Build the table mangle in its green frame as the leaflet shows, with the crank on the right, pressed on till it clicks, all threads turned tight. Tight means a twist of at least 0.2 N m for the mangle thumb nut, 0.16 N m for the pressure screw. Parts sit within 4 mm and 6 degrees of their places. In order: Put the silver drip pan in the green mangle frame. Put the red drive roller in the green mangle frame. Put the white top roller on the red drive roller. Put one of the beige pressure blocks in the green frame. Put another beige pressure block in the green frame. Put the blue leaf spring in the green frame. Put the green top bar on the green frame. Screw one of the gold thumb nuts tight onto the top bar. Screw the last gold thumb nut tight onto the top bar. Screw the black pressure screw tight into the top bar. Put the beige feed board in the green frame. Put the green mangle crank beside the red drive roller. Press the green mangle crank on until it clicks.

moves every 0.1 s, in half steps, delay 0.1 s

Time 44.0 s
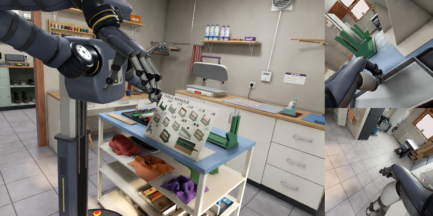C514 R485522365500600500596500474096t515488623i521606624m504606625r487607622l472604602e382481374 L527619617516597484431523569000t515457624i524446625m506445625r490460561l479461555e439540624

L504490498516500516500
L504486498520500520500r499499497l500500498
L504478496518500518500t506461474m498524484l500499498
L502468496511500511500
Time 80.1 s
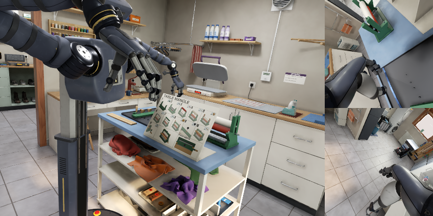C514 R485522365500600500596500474096t515488623i521606624m504606625r487607622l472604602e382481374 L530571648491592538424469557040t515481625i523426625m506426626r490460566l479461559e451485625

L393558552491526487500
L391556552493520487500
L391554552496516485500
L391554552496512483500e427558487
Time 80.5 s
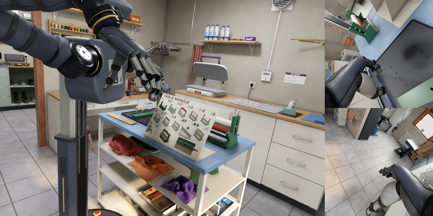C514 R485522365500600500596500474096t515488623i521606624m504606625r487607622l472604602e382481374 L507584659507594533432480571040t515481625i523426625m506426626r490460566l479461559e433496626

L391552552496508481500
L391550552498504482500
L393550552500504482500
L395550550500504482500
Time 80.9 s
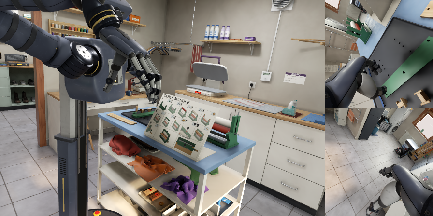C514 R485522365500600500596500474096t515488623i521606624m504606625r487607622l472604602e382481374 L484595670522593530434492575040t515481625i523426625m506426626r490460566l479461559e418511623

L410552542498502486500e486582482
L430550534499500490500e503580490
L461542522501500494500e511564493
L485534508
